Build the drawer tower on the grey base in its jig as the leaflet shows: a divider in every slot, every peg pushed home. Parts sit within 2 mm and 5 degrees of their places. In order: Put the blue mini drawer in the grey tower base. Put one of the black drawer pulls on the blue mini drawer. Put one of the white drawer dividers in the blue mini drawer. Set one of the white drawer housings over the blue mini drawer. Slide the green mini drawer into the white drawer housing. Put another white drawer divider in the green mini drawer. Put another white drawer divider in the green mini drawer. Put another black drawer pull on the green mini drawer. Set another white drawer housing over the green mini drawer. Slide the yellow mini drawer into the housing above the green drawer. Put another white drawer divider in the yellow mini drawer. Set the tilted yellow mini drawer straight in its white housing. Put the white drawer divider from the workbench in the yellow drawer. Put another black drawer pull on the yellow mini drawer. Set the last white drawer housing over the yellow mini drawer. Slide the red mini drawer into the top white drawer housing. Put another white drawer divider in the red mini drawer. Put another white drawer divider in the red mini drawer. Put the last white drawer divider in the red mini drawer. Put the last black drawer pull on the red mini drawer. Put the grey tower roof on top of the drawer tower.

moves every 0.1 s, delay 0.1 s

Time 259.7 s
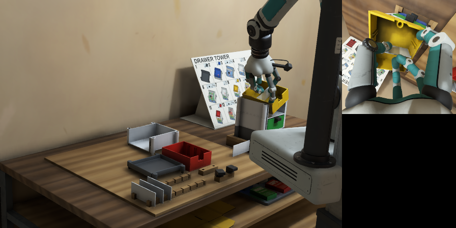C516 R585609708513593533403519486020t500461647i565481647m505493634r495494635l435480647e602498604

R502485500499500501500
R502488499495500504500
R502491500491500508500
R502493501489500511500
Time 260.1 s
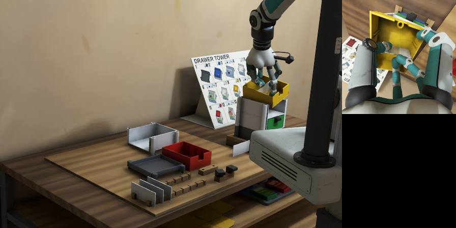C516 R585603708509595529402514485020t500461647i565481647m505493634r495494635l435480647e603497602

R502494502488500512500
R502495503488500513500
R502496504488500513500
R502496504488500513500
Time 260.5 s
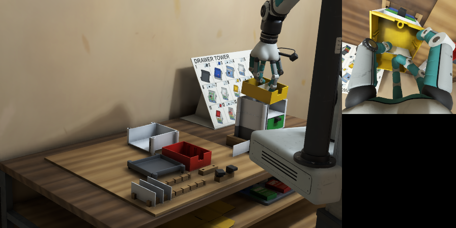C516 R585602709491599510401493485020t500461647i565481647m505493634r495494635l435480647e606500608

R502497504488500513500
R502498505490500512500
R502498504492500510500
R502498501495500506500
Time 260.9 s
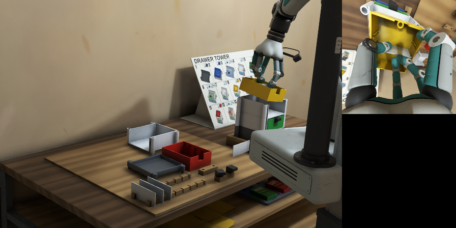C516 R584601711473596494405472488020t500461647i565481647m505493634r495494635l435480647e610506618

hold
hold
R500499499
hold
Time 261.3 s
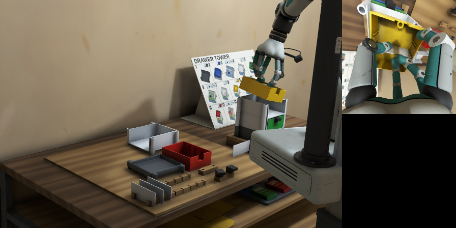C516 R585601711470595491406469489020t500461647i565481647m505493634r495494635l435480647e611508620

hold
hold
R501500499501500493500
R500501499502499487500
R499500499502499486500
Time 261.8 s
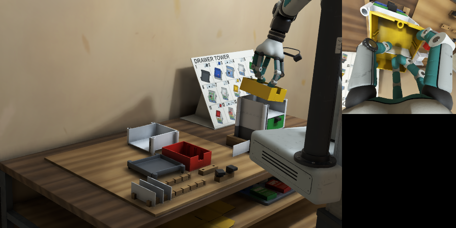C516 R585601711476597492404476488020t500461647i565481647m505493634r495494635l435480647e610508620

R500499499502500487500
R500499500501500492500
hold
R501499499
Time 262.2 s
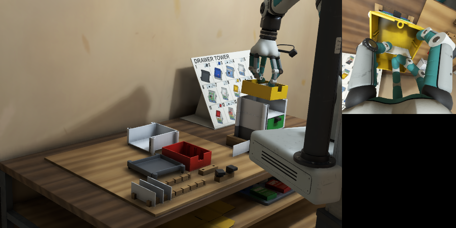C516 R585601711491599493401490487020t500461647i565481647m505493634r495494635l435480647e606508619

hold
hold
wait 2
R501500499
R501502499
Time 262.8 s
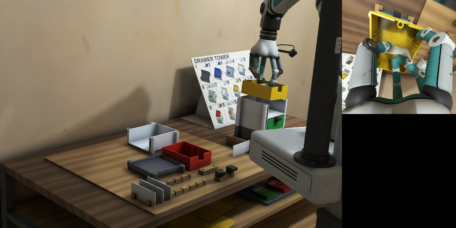C516 R585602711491599493401490487020t500461647i565481647m505493634r495494635l435480647e606508619

R501504499
R501505499
R501505499
R501503499
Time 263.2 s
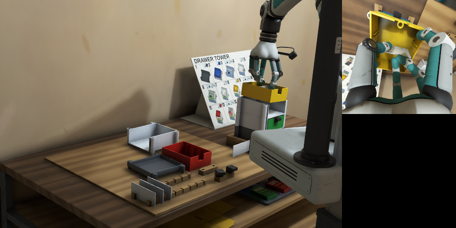C516 R585604711491599493401490487020t500461647i565481647m505493634r495494635l435480647e606508620

R503501500
R503500501501500499500
R501502500502500498500
R499503498503500497500
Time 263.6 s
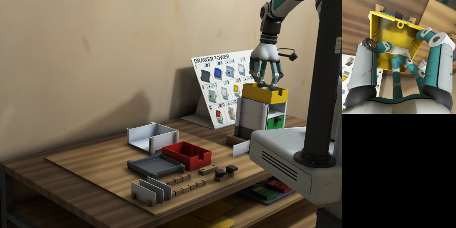C516 R586605712492600494401492487020t500461647i565481647m505493634r495494635l435481647e606509620

R498503497503500497500
R498503497503500497500
R499504498
R500504499
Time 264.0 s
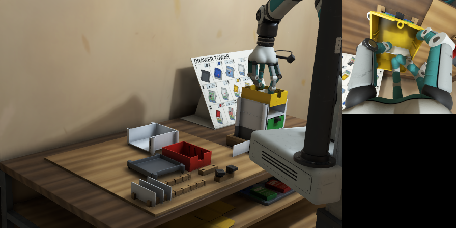C516 R585607711496600498401496487020t500461647i565481647m505493634r495494635l434480647e605507618

R501504500
R501504500
R501505499
R501505498
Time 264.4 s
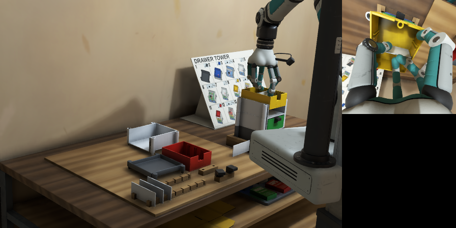C516 R585610711496600499401496487020t500461647i565481647m505493634r495494635l434480647e604508619

R501504499
R500504499
R500505499
R501504499
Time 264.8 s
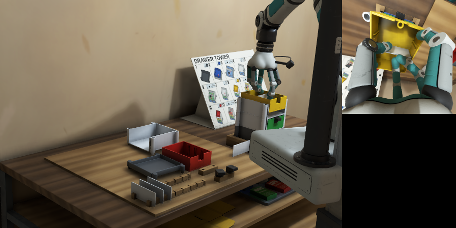C516 R585612711496600498401496487020t500461647i565481647m505493634r495494635l434480647e604509620

R501504500
R501504500
R500504500
R499504500
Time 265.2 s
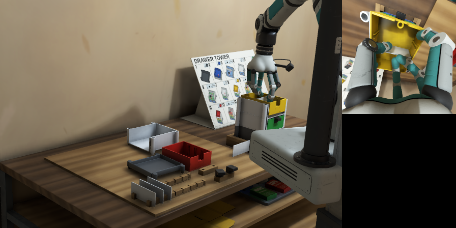C516 R585615711496600498401496487020t500461647i565481647m505493634r495494635l434480647e604509621

R499503500
R500503501
R500502500
R500502499
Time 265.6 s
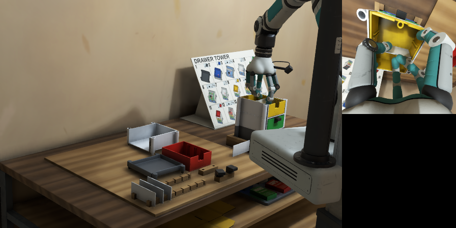C516 R584617712496600498401496487020t500461647i565481647m505493634r495494635l434480647e604510622

hold
R501500499
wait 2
Ri481503500l518504500
Ri480503500l519504500
